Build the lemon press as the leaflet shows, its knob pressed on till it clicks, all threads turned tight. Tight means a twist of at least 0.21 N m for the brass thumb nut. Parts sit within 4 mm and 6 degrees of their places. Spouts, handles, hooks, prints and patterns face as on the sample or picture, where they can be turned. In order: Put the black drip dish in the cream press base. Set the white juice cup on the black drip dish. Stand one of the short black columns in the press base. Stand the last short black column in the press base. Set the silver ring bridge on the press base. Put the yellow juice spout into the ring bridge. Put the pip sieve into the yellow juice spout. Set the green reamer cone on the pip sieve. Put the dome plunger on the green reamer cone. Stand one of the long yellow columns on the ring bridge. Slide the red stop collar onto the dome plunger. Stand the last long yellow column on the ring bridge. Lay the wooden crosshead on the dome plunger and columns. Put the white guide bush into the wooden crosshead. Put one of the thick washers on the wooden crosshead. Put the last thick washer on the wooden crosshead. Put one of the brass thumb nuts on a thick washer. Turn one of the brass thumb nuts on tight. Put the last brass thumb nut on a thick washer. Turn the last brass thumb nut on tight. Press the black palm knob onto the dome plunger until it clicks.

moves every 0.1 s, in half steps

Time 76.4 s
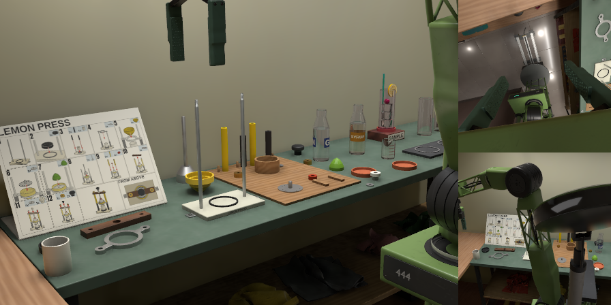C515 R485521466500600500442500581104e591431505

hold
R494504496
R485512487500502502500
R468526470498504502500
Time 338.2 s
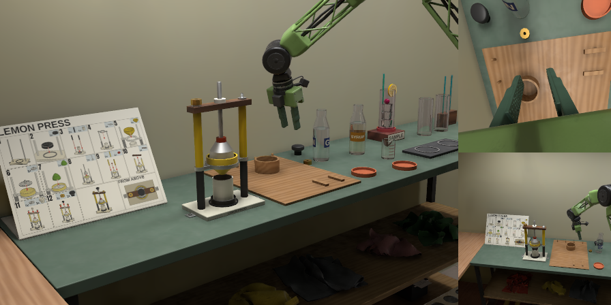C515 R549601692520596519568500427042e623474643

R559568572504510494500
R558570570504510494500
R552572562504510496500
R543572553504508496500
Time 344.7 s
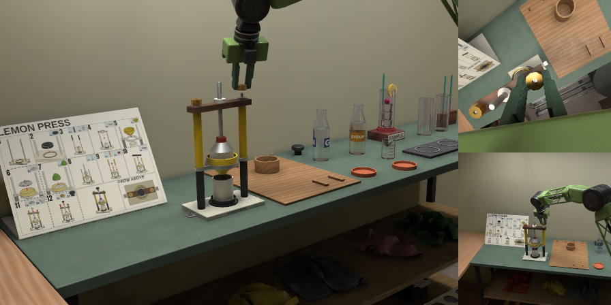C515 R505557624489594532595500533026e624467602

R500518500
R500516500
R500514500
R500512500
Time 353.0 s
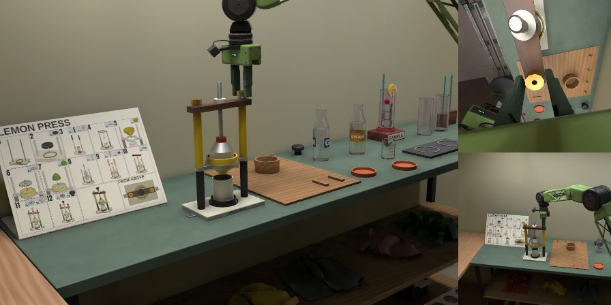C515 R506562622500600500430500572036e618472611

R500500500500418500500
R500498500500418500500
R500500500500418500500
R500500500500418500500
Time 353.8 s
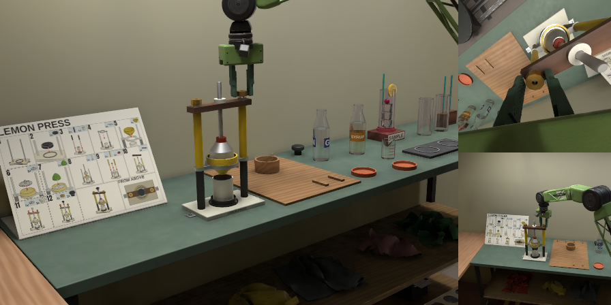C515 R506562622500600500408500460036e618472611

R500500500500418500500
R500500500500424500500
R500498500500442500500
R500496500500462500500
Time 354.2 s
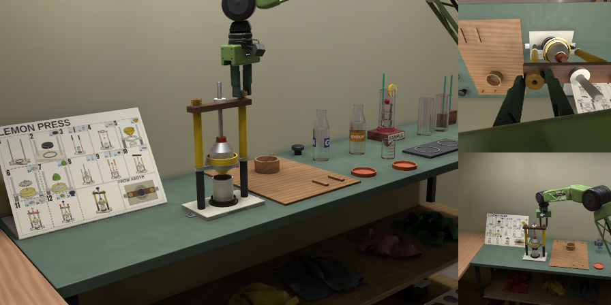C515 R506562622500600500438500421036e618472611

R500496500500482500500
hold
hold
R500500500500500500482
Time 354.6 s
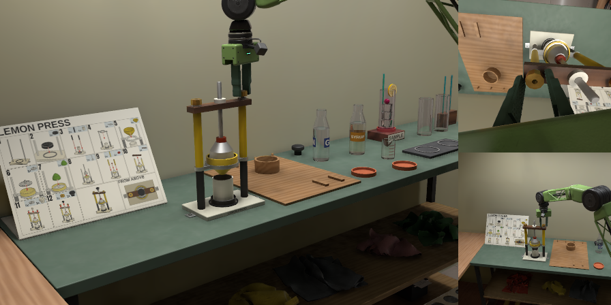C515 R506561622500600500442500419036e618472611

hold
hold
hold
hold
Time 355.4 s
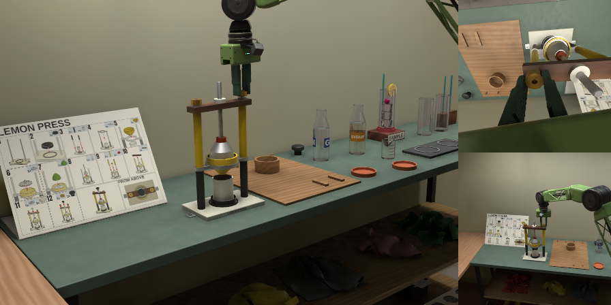C515 R506562622500600500426500432026e618472611

R500500500500582500500
R500500500500584500500
R500500500500584500500
R500500500500584500500
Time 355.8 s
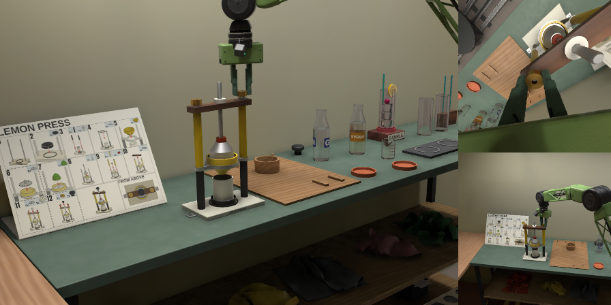C515 R506562622500600500401500488026e618472611

R500500500500584500500
R500500500500584500500
R500500500500584500500
R500500500500582500500
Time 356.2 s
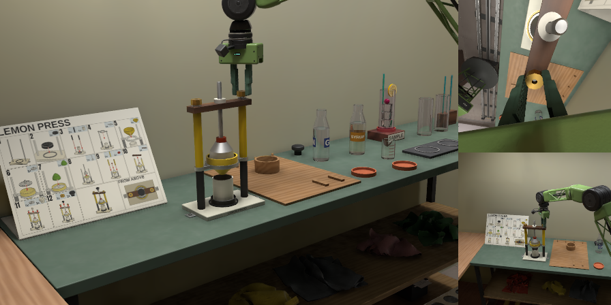C515 R506562622500600500412500548026e618472611

R500500500500582500500
R500500500500584500500
R500500500500584500500
R500500500500584500500
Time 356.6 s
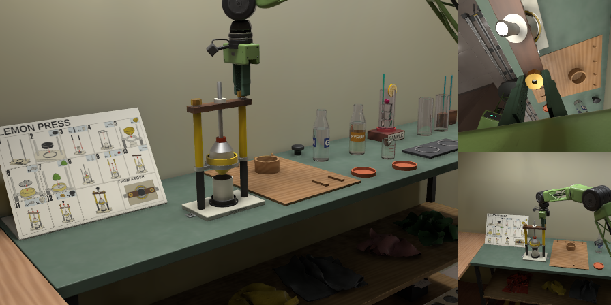C515 R506562622500600500455500590026e618472611

R500500500500584500500
R500500500500584500500
R500500500500582500500
R500500500500582500500
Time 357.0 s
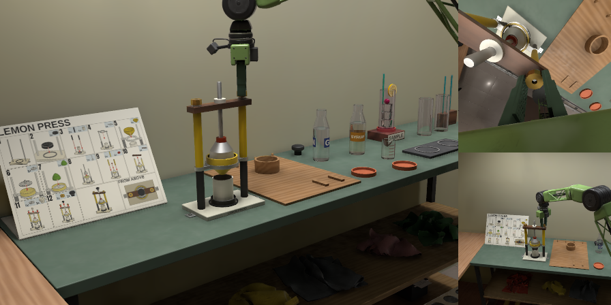C515 R506562622500600500515500599026e618472611

R500500500500584500500
R500500500500584500500
R500500500500584500500
R500500500500584500500
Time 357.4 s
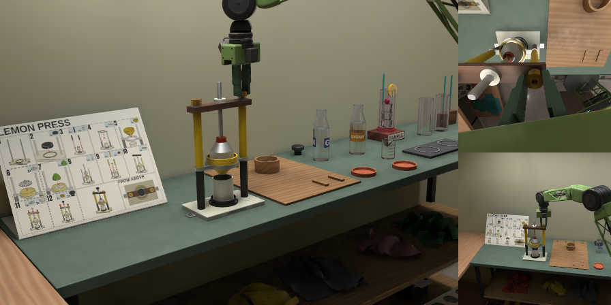C515 R506562622500600500570500572026e618472611

R500498500500584500500
R500498500500584500500
R500498500500584500500
R500498500500582500500
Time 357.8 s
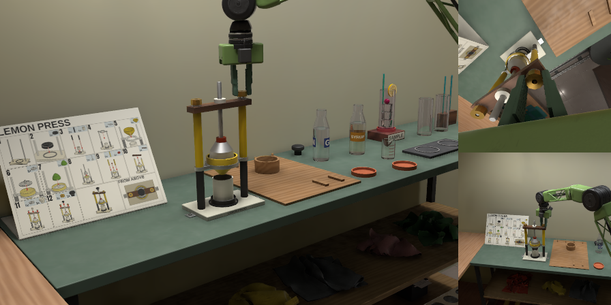C515 R506562622500600500598500518026e618472611

R500498500500582500500
R500498500500584500500
R500498500500584500500
R500498500500584500500
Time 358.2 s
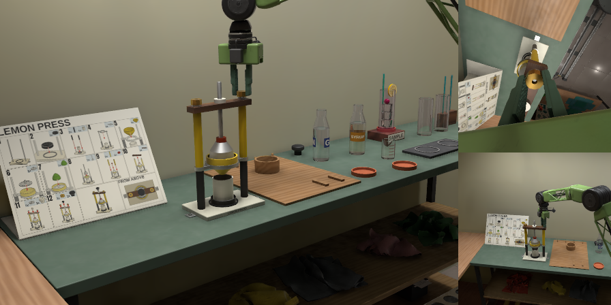C515 R506562622500600500591500458026e618472611

R500498500500584500500
R500498500500584500500
R500498500500584500500
R500498500500582500500
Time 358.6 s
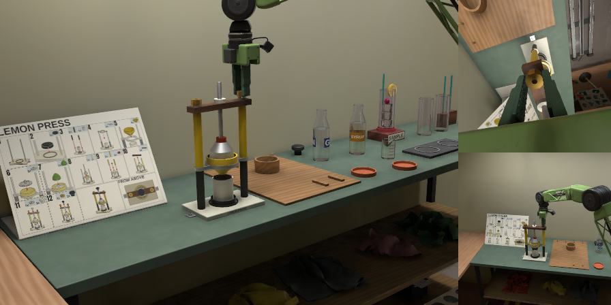C515 R506562622500600500549500413026e618472611

R500498500500582500500
R500498500500562500500
R500498500500530500500
hold
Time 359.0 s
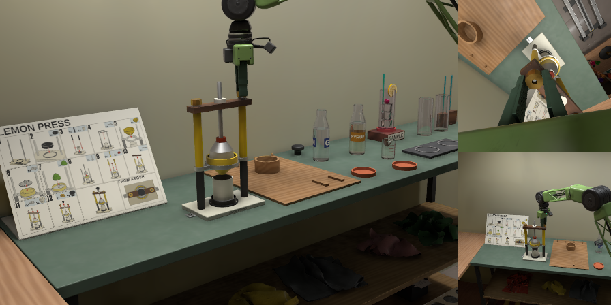C515 R506562622500600500516500401026e618472611

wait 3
R500496500
hold
hold
R500496500500500500510
R500496500500500500509
hold
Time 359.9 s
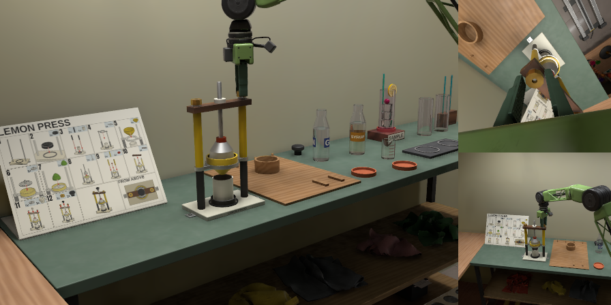C515 R506561622500600500516500401036e618472611

hold
R500502500500492500500
R500500500500462500500
R500500500500434500500
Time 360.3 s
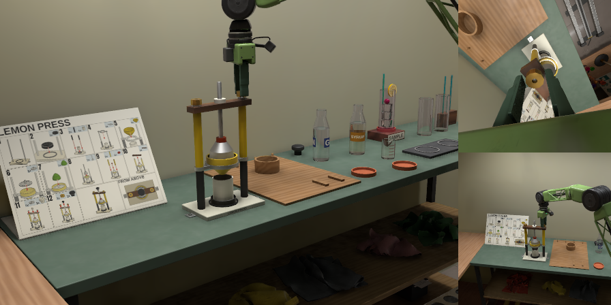C515 R506561622500600500534500406036e618472611

R500500500500420500500
R500500500500418500500
R500500500500418500500
R500500500500418500500
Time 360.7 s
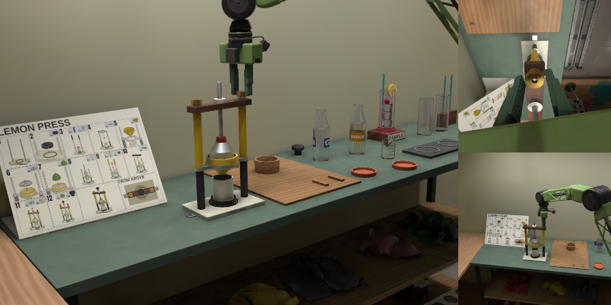C515 R506561622500600500581500442036e618472611

R500500500500418500500
R500500500500418500500
R500500500500418500500
R500500500500418500500
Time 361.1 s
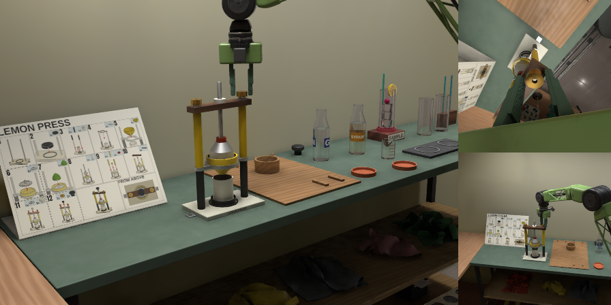C515 R506561622500600500600500498036e618472611

R500500500500418500500
R500500500500416500500
R500500500500416500500
R500500500500418500500
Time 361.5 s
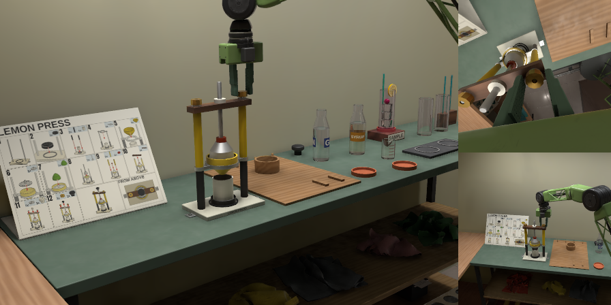C515 R506561622500600500583500556036e618472611

R500500500500418500500
R500500500500418500500
R500500500500418500500
R500500500500418500500
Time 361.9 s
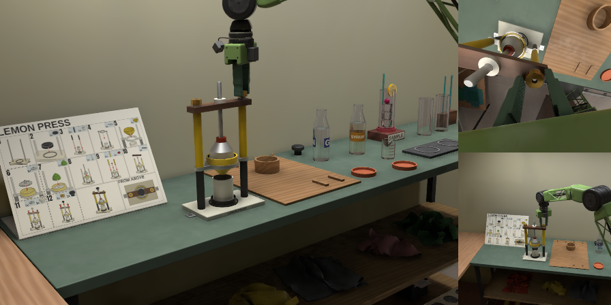C515 R506561622500600500536500593036e618472611

R500500500500418500500
R500500500500418500500
R500500500500418500500
R500500500500418500500
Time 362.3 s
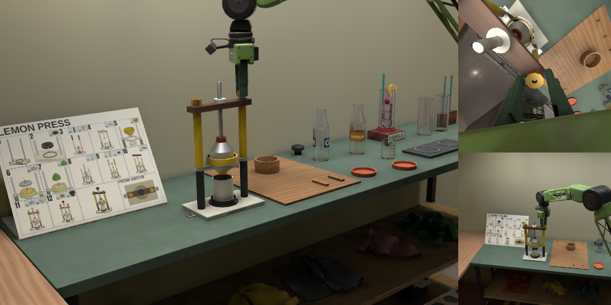C515 R506561622500600500476500597036e618472611

R500500500500418500500
R500500500502418500500
R500500500502418500500
R500500500500418500500
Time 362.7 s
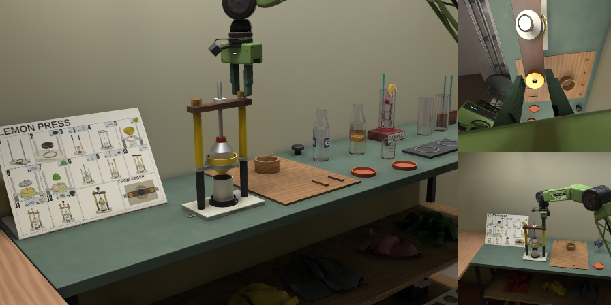C515 R506561622500600500425500566036e618472611

R500500500500418500500
R500500500500418500500
R500498498500416500500
R500500500500416500500
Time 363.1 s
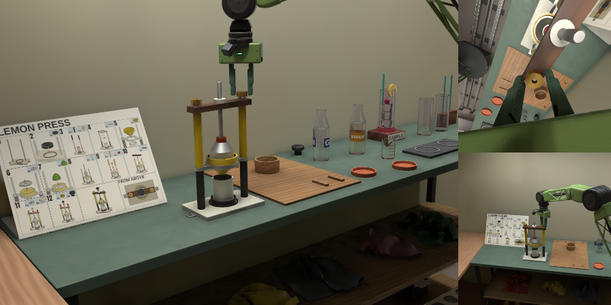C515 R506561622500600500401500511036e618472611

R500500500500418500500
R500500500500418500500
R500502500500418500500
R500500500500418500500
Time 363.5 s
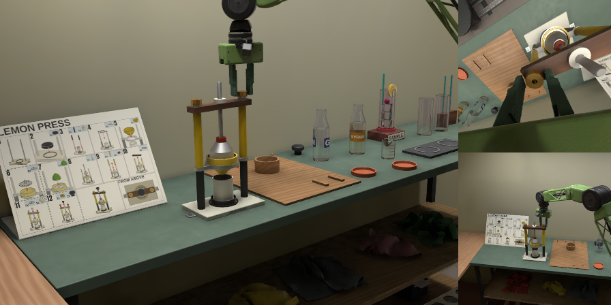C515 R506561622500600500412500452036e618472611

R500500500500420500500
R500502500500434500500
R500502500500454500500
R500500500500474500500
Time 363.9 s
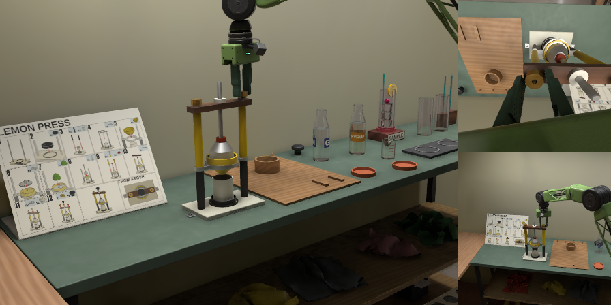C515 R506562622500600500440500420036e618472611

hold
R500500500
R500500500500502500482
hold
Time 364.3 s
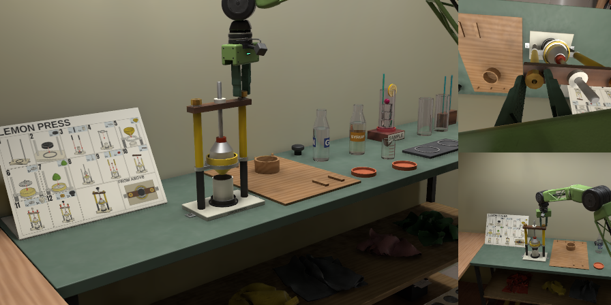C515 R506562622500600500441500419028e618472611

hold
hold
hold
hold
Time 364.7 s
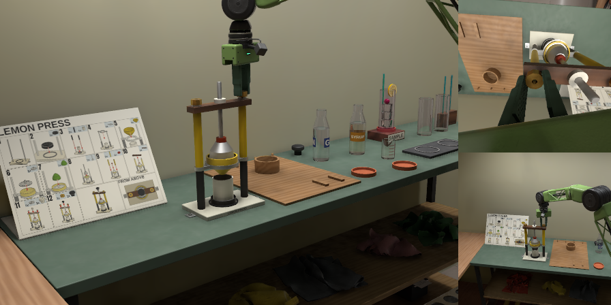C515 R506562622500600500441500419026e618472611

R500500500500504500500
R500500500500530500500
R500500500500562500500
R500500500500580500500
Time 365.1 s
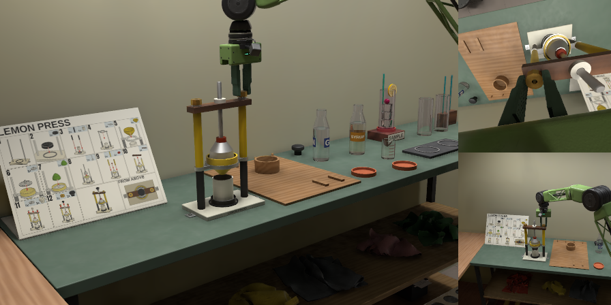C515 R506562622500600500420500440026e618472611

R500500500500584500500
R500500500500586500500
R500500500500586500500
R500500500500584500500
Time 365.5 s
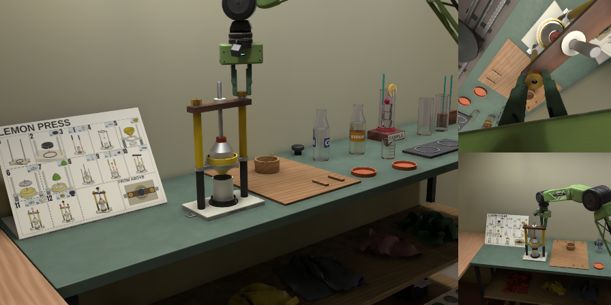C515 R506562622500600500400500499026e618472611

R500500500500584500500
R500498500500584500500
R500498500500584500500
R500498500500584500500
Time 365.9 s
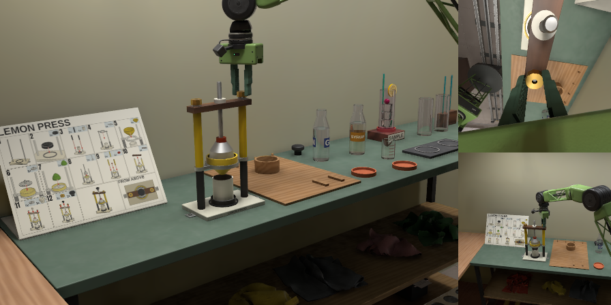C515 R506562622500600500418500557026e618472611

R500498500500584500500
R500498500500586500500
R500498500500586500500
R500498500500584500500
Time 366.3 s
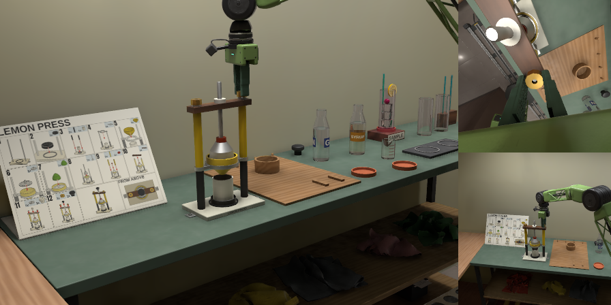C515 R506562622500600500467500594026e618472611

R500498500500584500500
R500498500500584500500
R500498500500584500500
R500498500500584500500
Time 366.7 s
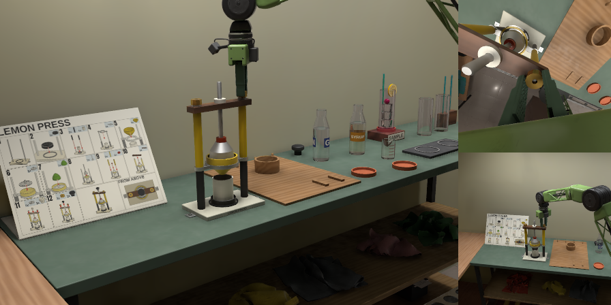C515 R506562622500600500528500596026e618472611

R500498500500584500500
R500498500500586500500
R500498500500586500500
R500498500500584500500
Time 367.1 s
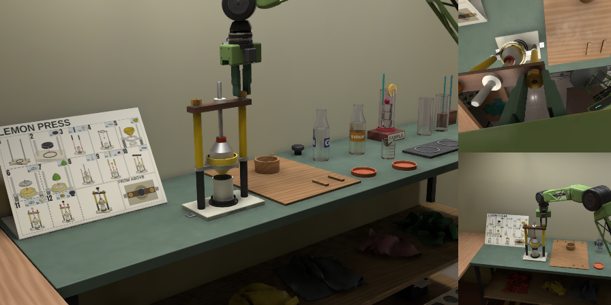C515 R506562622500600500579500561026e618472611

R500498500500584500500
R500498500500584500500
R500498500500584500500
R500498500500584500500
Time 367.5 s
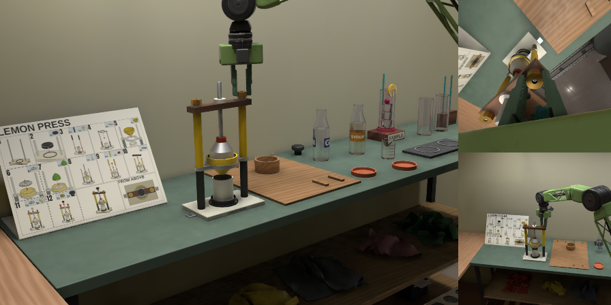C515 R506562622500600500600500504026e618472611

R500498500500584500500
R500498500500586500500
R500498500500586500500
R500498500500584500500
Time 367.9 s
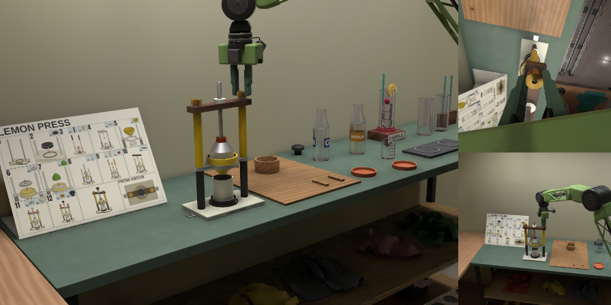C515 R506562622500600500583500445026e618472611

R500498500500584502500
R500498500500584502500
R500498500500584500500
R500498500500584500500
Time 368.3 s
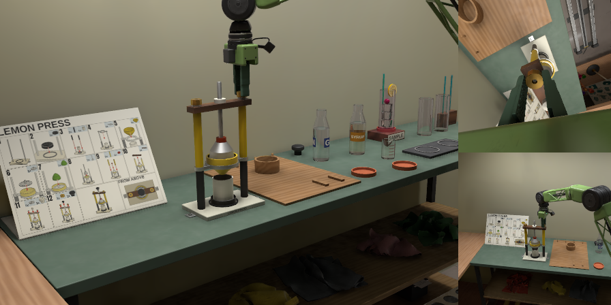C515 R506562622500600500536500407026e618472611

R500498500500560500500
R500498500500526500500
hold
hold
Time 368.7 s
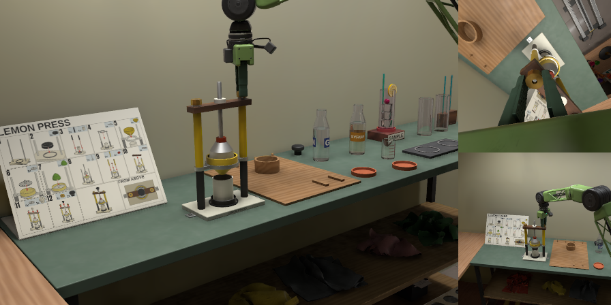C515 R506562622500600500517500401026e618472611

R500498500500500500510
R500498500500500500509
R500498500
hold
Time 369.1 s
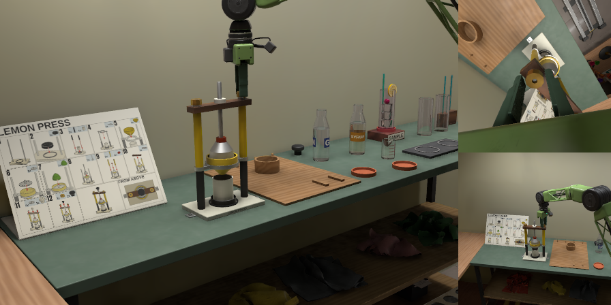C515 R506562622500600500517500401036e618472611

R500500500500490500500
R500500500500460500500
R500500500500432500500
R500500500500420500500
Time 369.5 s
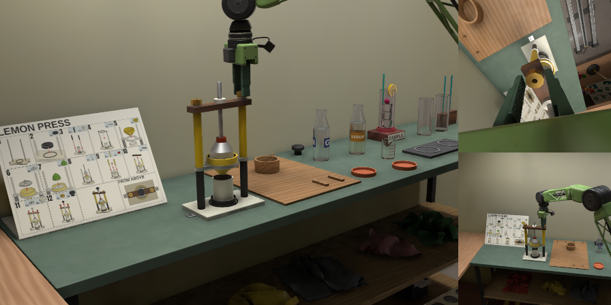C515 R506562622500600500542500409036e618472611

R500500500500418500500
R500500500500418500500
R500500500500416500500
R500500500500416500500
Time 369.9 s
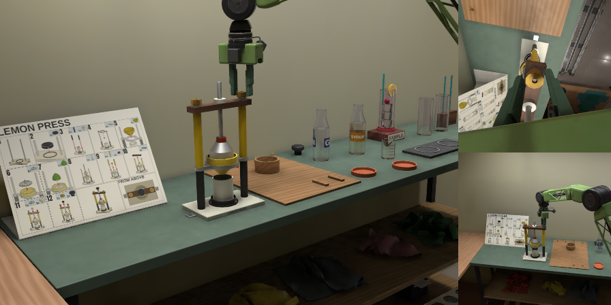C515 R506562622500600500590500457036e618472611

R500500500500418500500
R500500500500418500500
R500500500500418500500
R500500500500418500500
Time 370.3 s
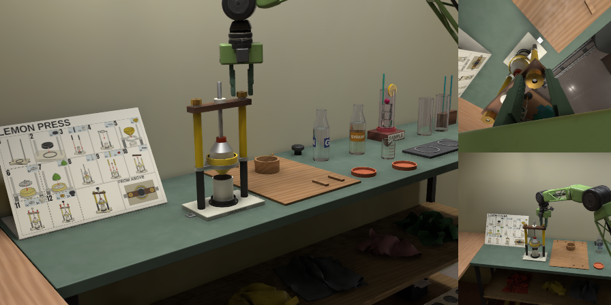C515 R506562622500600500599500516036e618472611

R500500500500418500500
R500500500500418500500
R500500500500418500500
R500500500500418500500
